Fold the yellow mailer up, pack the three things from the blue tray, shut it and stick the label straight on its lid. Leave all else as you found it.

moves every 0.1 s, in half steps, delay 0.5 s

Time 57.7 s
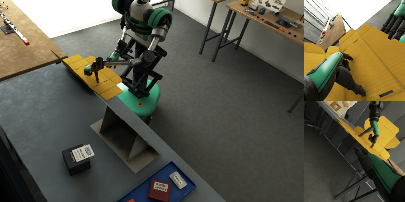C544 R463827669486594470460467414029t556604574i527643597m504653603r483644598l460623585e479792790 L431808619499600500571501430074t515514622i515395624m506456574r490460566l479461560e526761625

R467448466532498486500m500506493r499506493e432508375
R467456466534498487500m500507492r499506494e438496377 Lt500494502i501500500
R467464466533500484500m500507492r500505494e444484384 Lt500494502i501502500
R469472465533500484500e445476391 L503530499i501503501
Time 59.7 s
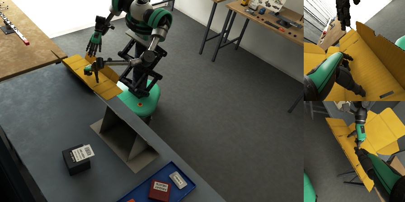C544 R432785670503599510474511404030t556604574i527643597m504655600r483642601l460623585e430787754 L431808619498600500571501430074t515515622i515396624m506456574r490460566l479461560e526762625

Lt500493501i502513503
hold
R496504494
hold
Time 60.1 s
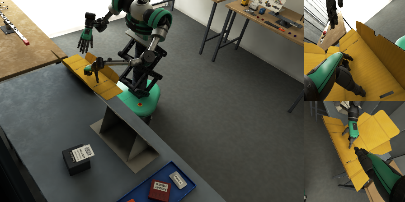C544 R417783673501600506483506402031t556604574i527643597m504656600r482642601l460623585e425785760 L431808619498600500571502430074t515515622i515396624m506456574r490460566l479461560e526762625

Lt500492502
R498502495
hold
hold
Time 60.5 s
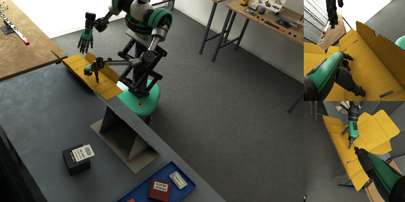C544 R418783673501600506483506402031t556604574i527643597m504656600r482642601l460623585e425785760 L431808619499600500571501430074t515515622i515396624m506456574r490460566l479461560e526762625

L505532498
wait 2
Rt502499501i500499501m500499501 Lt499492502
Rt517484510i496492509m499479518r500499501
Rt521456528i492479519m499433525r502459520l502483513
Rt502427543i490473520m501400494r505414505l510441516
Rt461411540i493471517m503416457r507407463l517421488
Rt442426522r506445444l514440461
